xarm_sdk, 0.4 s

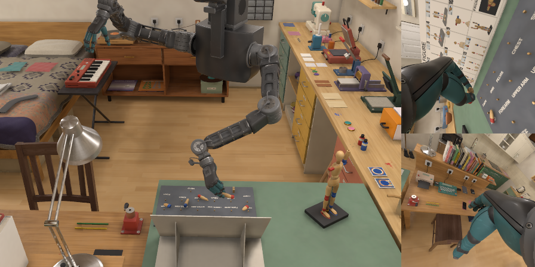R 478 -434 610, 0 0 -100, 100 0 0, 96, tips 15 -12 123, 21 106 124, 4 106 125, -13 107 122. L 599 313 118, -25 60 -76, -92 -39 -1, 4, tips 15 -32 124, 16 -59 126, 7 -44 69, -10 -41 61. Base. Camera 1711 886 1186, -73 -45 -52, -52 85 0
right.set_servo_cartesian([478.4, -434.2, 609.7, 180.0, -0.1, 90.0])
right.set_gripper_position(850)
right.move_thumb(15.0, -12.1, 123.1)
right.move_index(21.1, 105.7, 124.2)
right.move_middle(4.0, 106.3, 125.3)
right.move_ring(-12.5, 106.7, 121.6)
left.set_servo_cartesian([599.3, 313.4, 118.0, -179.3, 40.8, -66.7])
left.set_gripper_position(35)
left.move_thumb(15.2, -32.3, 124.5)
left.move_index(15.9, -58.8, 126.1)
left.move_middle(6.7, -43.7, 68.5)
left.move_ring(-9.8, -41.4, 60.7)
base.move(0.0, 0.0, 0.0)

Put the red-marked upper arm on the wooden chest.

right.set_servo_cartesian([478.4, -434.2, 609.6, 180.0, -0.1, 90.0])
right.move_thumb(14.9, -12.0, 123.1)
right.move_index(21.1, 105.6, 124.2)
left.set_servo_cartesian([572.7, 367.3, 158.0, -177.1, 30.5, -49.2])
left.set_gripper_position(0)
left.move_thumb(17.2, -41.3, 122.5)
left.move_index(16.9, -49.8, 123.0)
left.move_middle(6.8, -44.7, 65.9)
left.move_ring(-9.8, -42.4, 58.2)
